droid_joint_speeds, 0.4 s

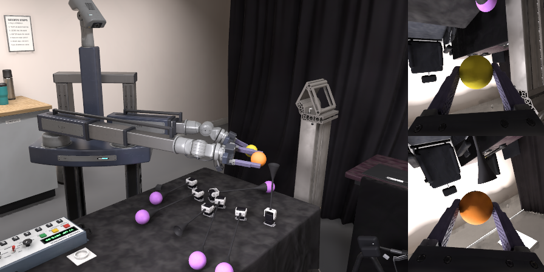R joints -60 193 221 69 -15 -45, 521 765 297, 27 96 -10, -87 29 41, 58. L joints 75 2 25 1 -24 -1, 217 794 223, 24 88 -40, -97 26 0, 58. Torso joints 551. Camera 1839 473 793, -96 6 -29, 5 100 1

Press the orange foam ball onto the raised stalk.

[-0.09, 0.029, 0.029, 0.76, 0.17, -1.12, 0.40, 0.00, 0.000, 0.000, 0.00, 0.00, 0.00, 0.40, 0.000]
